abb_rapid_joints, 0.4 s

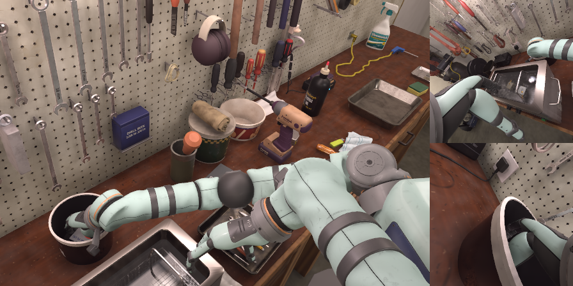R joints 60 25 -25 40 35 -80 70, 673 -332 1023, -3 -8 -100, 84 -54 2, 56, tips 13 5 105, 18 73 105, 3 73 105. L joints 128 34 -87 101 -118 95 -114, 401 -62 1323, 0 0 -100, -100 0 0, 81, tips 13 10 103, 18 -89 104, 3 -89 105. Torso joints 397. Camera 529 229 1837, -21 -73 -65, -98 17 12
T_ROB_R: MoveAbsJ [59.8,25.5,-24.8,39.6,34.6,-80.4,69.9], vmax, fine, tool0;
T_ROB_R: g_MoveTo 55.7;
T_ROB_R: Set_thumb [12.7,4.7,104.9];
T_ROB_R: Set_index [17.8,72.7,105.4];
T_ROB_R: Set_middle [3.3,73.3,105.2];
T_ROB_L: MoveAbsJ [128.1,34.2,-87.2,101.2,-117.5,94.9,-113.8], vmax, fine, tool0;
T_ROB_L: g_MoveTo 80.6;
T_ROB_L: Set_thumb [12.7,10.3,103.3];
T_ROB_L: Set_index [17.8,-89.0,104.3];
T_ROB_L: Set_middle [3.4,-89.5,105.3];
Set_torso [397.1];

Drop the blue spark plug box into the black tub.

T_ROB_R: MoveAbsJ [59.7,25.4,-24.9,39.4,34.5,-80.2,69.9], vmax, fine, tool0;
T_ROB_R: g_MoveTo 62.2;
T_ROB_R: Set_thumb [12.5,1.2,104.8];
T_ROB_R: Set_index [17.9,76.7,105.4];
T_ROB_R: Set_middle [3.3,77.0,105.2];
